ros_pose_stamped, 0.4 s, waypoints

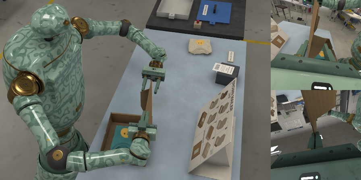R 523 -101 317, -18 98 0, -98 -18 -1, 2. L 469 137 238, 6 -95 -31, -100 -6 -1, 50. Base. Camera 829 -1092 1366, -25 71 -66, 95 32 -1
right_pose: {position: {x: 0.5231, y: -0.1005, z: 0.3171}, orientation: {x: -0.543, y: 0.451, z: 0.541, w: 0.457}}
right_gripper: {position: 0.0020}
left_pose: {position: {x: 0.4685, y: 0.1367, z: 0.2378}, orientation: {x: 0.585, y: -0.559, z: 0.430, w: 0.400}}
left_gripper: {position: 0.0504}
base: {forward: 0.0000, left: 0.0000, turn_left: 0.000}

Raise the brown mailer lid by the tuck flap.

right_pose: {position: {x: 0.5229, y: -0.1005, z: 0.3173}, orientation: {x: -0.544, y: 0.450, z: 0.542, w: 0.456}}
right_gripper: {position: 0.0000}
left_pose: {position: {x: 0.4540, y: 0.1973, z: 0.2407}, orientation: {x: 0.599, y: -0.572, z: 0.412, w: 0.380}}
left_gripper: {position: 0.0464}
base: {forward: -0.0002, left: 0.0000, turn_left: 0.000}
